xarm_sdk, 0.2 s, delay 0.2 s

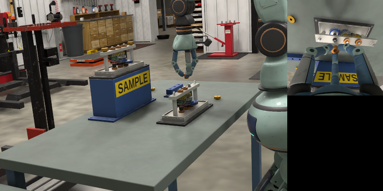R 282 -106 152, 0 0 -100, 74 67 1, 16, tips 0 -15 146, 14 8 146, -14 8 146. Base. Camera 262 1411 438, 12 -96 -23, -99 -11 -8
arm.set_servo_cartesian([281.9, -106.4, 151.6, 179.7, -0.1, 132.0])
arm.set_gripper_position(95)
arm.move_thumb(0.0, -15.1, 145.8)
arm.move_index(14.0, 8.3, 145.8)
arm.move_middle(-14.4, 8.0, 145.7)
base.move(0.0, 0.0, 0.0)

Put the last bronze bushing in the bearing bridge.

arm.set_servo_cartesian([274.1, -105.3, 136.7, 179.7, -0.1, 132.0])
arm.set_gripper_position(7)
arm.move_thumb(0.0, -3.1, 139.8)
arm.move_index(0.5, -1.2, 137.8)
arm.move_middle(1.6, 1.0, 136.7)
base.move(0.0, -0.1, 0.0)
